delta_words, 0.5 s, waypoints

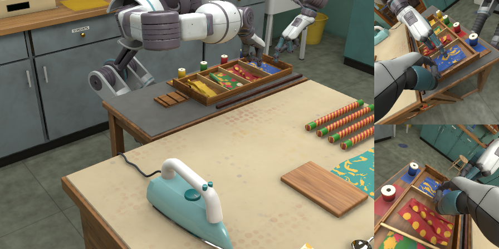R 258 770 1754, -8 99 -6, 79 10 61, 0, tips 44 96 117, 40 136 149, 7 49 80. L 445 741 1830, 13 99 11, 78 -17 60, 0, tips 45 -96 117, 40 -136 149, 7 -50 80. Base. Camera 808, 0 51 86, 100 0 0

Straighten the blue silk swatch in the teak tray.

R down 12 tipaway 0 open 1t500500500i500500500m500500499 L right 1 down 3 near 3 tipleft 1t500500501i500500501m500500500 B500500500
